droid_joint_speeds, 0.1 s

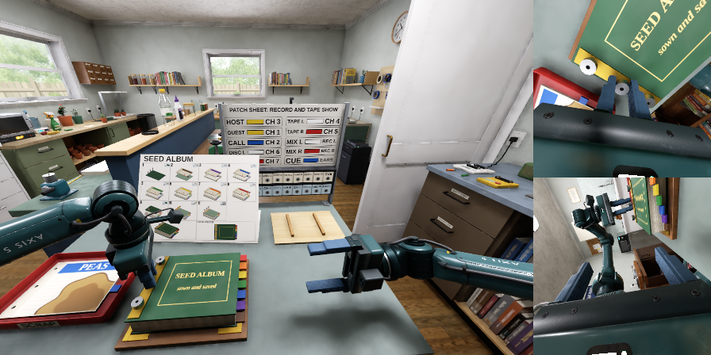R joints 82 70 -105 115 2 45 -23, 370 -109 149, -3 100 -6, -1 -6 -100, 96. L joints 77 58 -73 114 -94 97 167, 417 249 84, 1 -1 -100, -92 -38 -1, 20. Torso joints 371. Base. Camera 121 -4 471, 90 -4 -43, -4 -100 0

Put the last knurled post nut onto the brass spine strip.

[0.00, 0.00, 0.00, -0.01, 0.00, 0.00, 0.00, 0.13, -0.01, 0.03, 0.00, -0.01, -0.01, -0.01, -0.04, 0.87, 0.000, 0.000, 0.000, 0.00]
